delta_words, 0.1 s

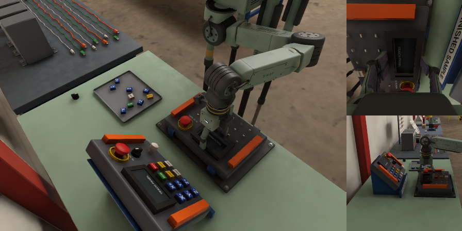R 106 630 421, 0 100 0, -76 0 -65, 75. Base. Camera 716, -3 77 63, 100 3 0

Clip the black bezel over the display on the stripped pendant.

R left 2 down 1 near 2 close 9 B500500500
